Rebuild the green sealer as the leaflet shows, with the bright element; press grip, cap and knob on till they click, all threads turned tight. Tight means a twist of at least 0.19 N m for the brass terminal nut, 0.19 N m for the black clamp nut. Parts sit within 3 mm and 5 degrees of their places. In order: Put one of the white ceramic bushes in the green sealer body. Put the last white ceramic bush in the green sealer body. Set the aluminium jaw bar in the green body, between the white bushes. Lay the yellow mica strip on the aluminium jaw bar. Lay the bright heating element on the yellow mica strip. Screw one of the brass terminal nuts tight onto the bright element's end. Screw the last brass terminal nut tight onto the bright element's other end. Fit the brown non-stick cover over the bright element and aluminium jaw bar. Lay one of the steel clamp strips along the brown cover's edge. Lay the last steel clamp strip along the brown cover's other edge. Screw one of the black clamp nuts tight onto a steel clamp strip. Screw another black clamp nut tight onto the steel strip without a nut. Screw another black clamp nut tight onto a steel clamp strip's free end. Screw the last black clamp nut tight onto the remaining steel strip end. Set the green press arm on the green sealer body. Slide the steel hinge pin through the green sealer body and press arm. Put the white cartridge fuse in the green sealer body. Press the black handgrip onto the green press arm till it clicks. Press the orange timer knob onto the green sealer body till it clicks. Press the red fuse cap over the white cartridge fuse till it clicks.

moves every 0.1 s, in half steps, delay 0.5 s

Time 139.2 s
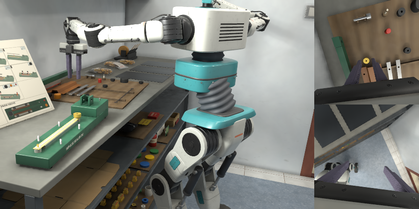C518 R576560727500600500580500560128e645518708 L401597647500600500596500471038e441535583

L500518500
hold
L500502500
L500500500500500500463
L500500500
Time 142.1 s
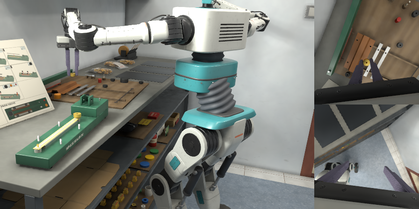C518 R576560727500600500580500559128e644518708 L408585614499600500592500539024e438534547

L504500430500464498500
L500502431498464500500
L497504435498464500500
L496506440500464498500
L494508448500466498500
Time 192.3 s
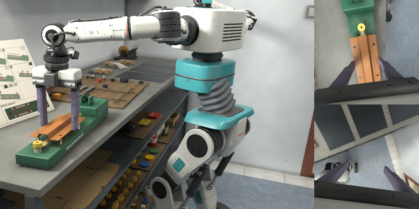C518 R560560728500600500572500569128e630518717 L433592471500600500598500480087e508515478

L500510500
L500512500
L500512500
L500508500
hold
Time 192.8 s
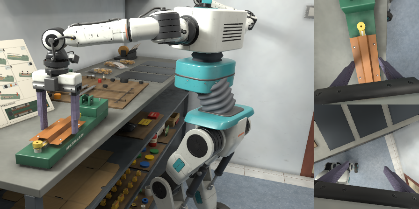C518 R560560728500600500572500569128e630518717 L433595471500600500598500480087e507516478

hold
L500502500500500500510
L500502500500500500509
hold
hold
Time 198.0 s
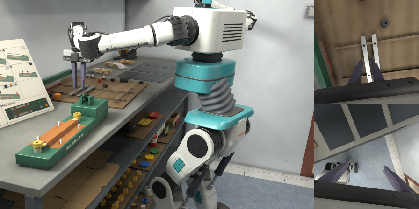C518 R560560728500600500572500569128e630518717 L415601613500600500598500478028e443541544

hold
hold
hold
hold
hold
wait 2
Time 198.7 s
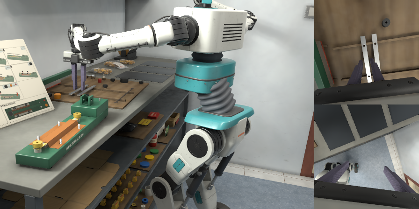C518 R560560728500600500572500569128e630518717 L415602613500600500598500478028e444541544

L501482494
L502466481
L503460456
L504464430
L507468411
L508472400500498498500
L508476396
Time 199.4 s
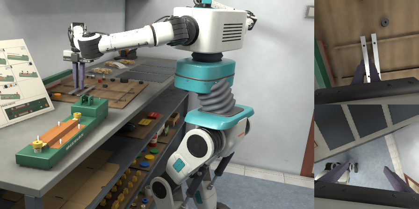C518 R560560728500600500572500569128e630518717 L415599612500600500598500478015e444541543

L507478394
L507480394
L507482394
L507484394
L507484394
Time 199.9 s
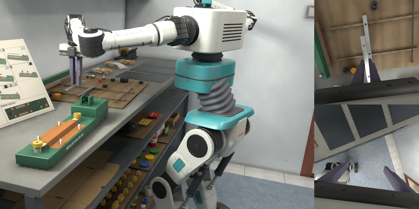C518 R560560728500600500572500569128e630518717 L417590590499600500598501479015e448536525

L507486394
L507488394
L509490394e568466452
L509490392e569472458
L507490393e566476464
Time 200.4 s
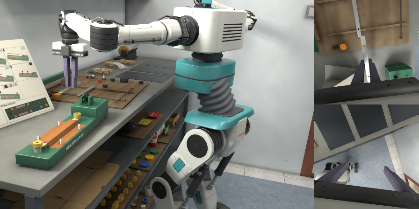C518 R560560728500600500572500569128e630518717 L419586561500600500598500479015e461527502

L507492394e562478471
L507494394e558482476
L507496393498498500500
L507498393
L507500393
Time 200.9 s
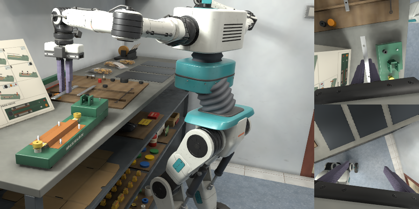C518 R560560728500600500572500569128e630518717 L421583532500600500598500479015e480517488

L507502394
L508506396
L507514403
L507520415
L504526438
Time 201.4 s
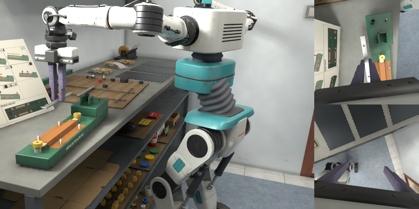C518 R560560728500600500572500569128e630518717 L424582502500600500598500480015e495512482

L502528461
L501524484
L499514496
L500506500
hold
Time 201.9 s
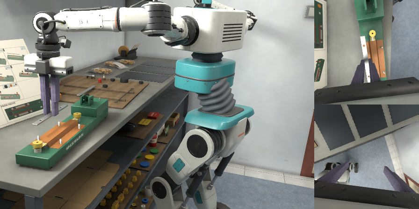C518 R560560728500600500572500569128e630518717 L426585477500600500598500480015e501511480

hold
hold
L498502500
L496506499
L496508501
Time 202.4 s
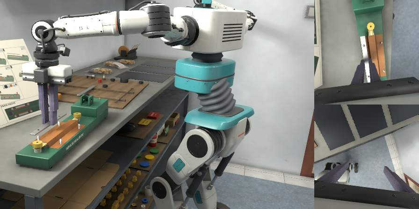C518 R560560728500600500572500569128e630518717 L426590473500600499598500480015e500512480

L498508500
L500508500
L500510500
L500512500
L500510500
L500510500
L500510500
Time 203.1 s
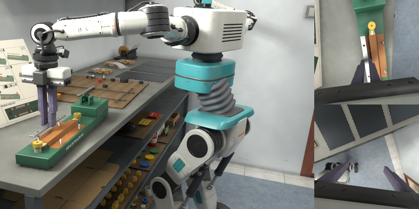C518 R560560728500600500572500569128e630518717 L425592473500600499598500480015e499513480

L500510500
L500506500
hold
hold
L500498500500500500510
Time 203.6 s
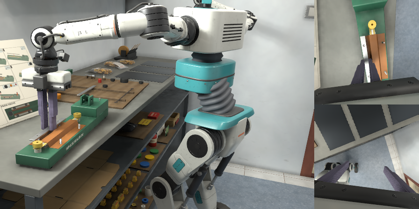C518 R560560728500600500572500569128e630518717 L425595473499600499598500480015e499513480

L500500500500500500505
hold
hold
hold
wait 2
L503488504
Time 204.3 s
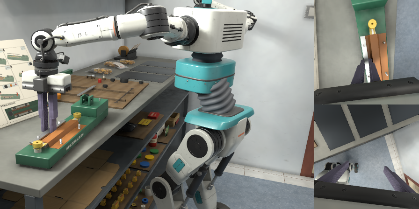C518 R560560728500600500572500569128e630518717 L425596473500600499598500480015e499513480

L504470509
L502460530
L499462557502500500508
L498468582
L499472596e494500501
L501478604e486504503
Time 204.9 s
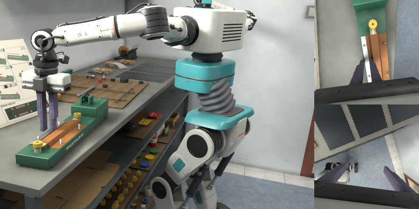C518 R560560728500600500572500569128e630518717 L425595473499600499598500480020e499513480

L499484604e475502507
L501488606e469506508
L501490608
L499492606
L499496606
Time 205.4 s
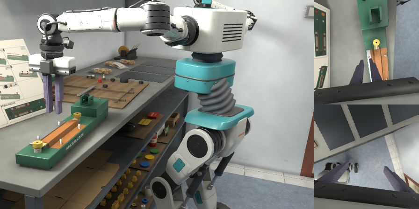C518 R560560728500600500572500569128e630518717 L425586490499600500598501480028e500511480

L499498606
L499498606
L501500606
L501502606
L499504608
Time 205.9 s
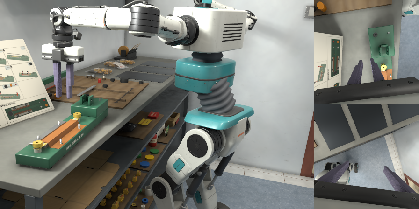C518 R560560728500600500572500569128e630518717 L425582519499600500598501480028e491513483

L499504606500502500500
L499506606
L499508606
L499510606
L501512606
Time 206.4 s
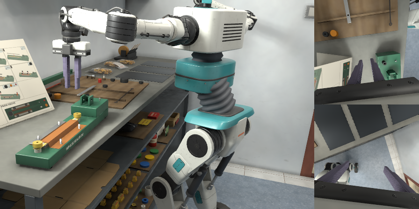C518 R560560728500600500572500569128e630518717 L425582549499600500598500480028e474520491

L501516606e454524585
L499520604
L499526596
L501532586502502500500
L499534567
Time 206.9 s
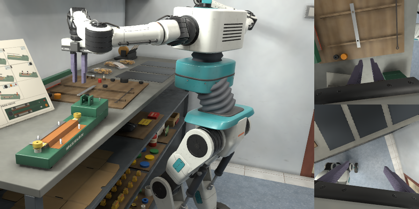C518 R560560728500600500572500569128e630518717 L424584578500600499598500479028e455530511

L499534545
L500530522
L500522508
L500512500
L500504500
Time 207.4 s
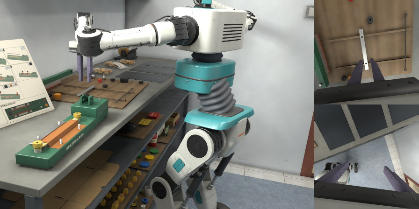C518 R560560728500600500572500569128e630518717 L424590605500600499598500479028e445537534

hold
hold
L502510500
L502520500
L502522500
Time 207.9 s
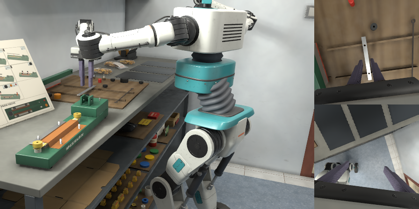C518 R560560728500600500572500569128e630518717 L424597611500600500598500479028e444540540

L502516500
L500508500
L500504500
hold
hold
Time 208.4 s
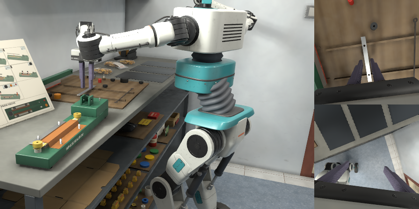C518 R560560728500600500572500569128e630519717 L424600611500600500598500479028e444541539

L500500500500500500472
hold
hold
hold
hold
hold
